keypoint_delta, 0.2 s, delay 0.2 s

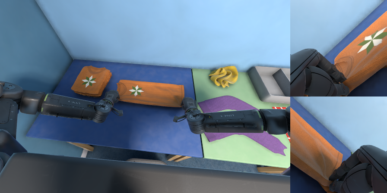R 215 601 326, 4 94 35, 11 -35 93, 0, tips 12 32 104, 18 41 105, 3 41 105, -10 38 102, -23 40 92. L -162 601 370, 4 94 35, -10 35 -93, 0, tips 13 -30 105, 18 -43 106, 3 -41 106, -11 -38 102, -24 -40 92. Base. Head 4 57. Camera 1411, 0 84 54, 100 0 0

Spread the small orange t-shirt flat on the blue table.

R499511486500498505500497505t507538476i496478488m502490494r500500500l500501500 L498511487501498505501497504t506459474i496523487m501512493l500499500 B500500500
